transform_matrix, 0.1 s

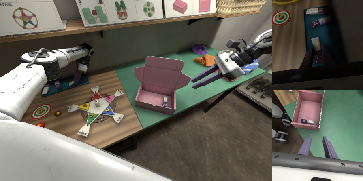R 574 -163 942, -4 51 -86, 100 4 -2, 40. L 475 607 821, -42 45 -79, 71 70 2, 27. Base. Head 18 49. Camera 144 25 1280, 63 21 -75, 32 -95 0
right matrix: -0.021 0.999 -0.041 0.574 0.858 0.039 0.513 -0.163 0.514 -0.025 -0.858 0.942; gripper: 0.040
left matrix: -0.559 0.713 -0.423 0.475 0.555 0.701 0.448 0.607 0.616 0.016 -0.788 0.821; gripper: 0.027
base: 0.000 0.000 0.000
head: 0.321 0.848

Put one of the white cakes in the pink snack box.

right matrix: -0.020 0.999 -0.042 0.574 0.858 0.039 0.513 -0.163 0.514 -0.025 -0.857 0.941
left matrix: -0.559 0.713 -0.423 0.475 0.555 0.701 0.449 0.607 0.616 0.016 -0.787 0.821; gripper: 0.018
